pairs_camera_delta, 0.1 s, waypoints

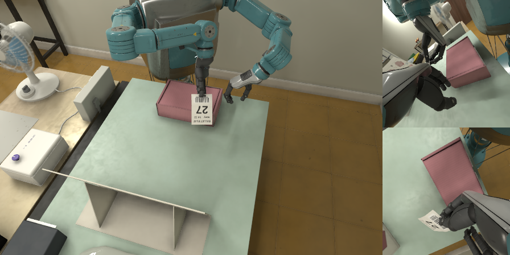R 39 -122 966, 4 98 -18, -1 18 98, 0, tips 15 41 124, 22 50 125, 5 52 125. L 176 -113 1010, -2 63 77, 99 -8 9, 30, tips 15 -24 124, 21 -69 126, 4 -69 125. Base. Camera 850, -3 -63 -78

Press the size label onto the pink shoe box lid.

R: position x=+43 y=-56 z=+46 rotation rx=+2.5 ry=-0.2 rz=-1.3 thumb thumb_x=+3 thumb_y=+25 thumb_z=-13 index index_x=-3 index_y=-19 index_z=-10 middle middle_x=+1 middle_y=-7 middle_z=-5 | L: position x=-4 y=+2 z=-1 rotation rx=-0.3 ry=+0.8 rz=+0.9 grip=-1 thumb thumb_x=+0 thumb_y=+0 thumb_z=+0 index index_x=+0 index_y=+0 index_z=+0 middle middle_x=+0 middle_y=-1 middle_z=+1 | base forward=+0 left=+0 turn_left=+0.0
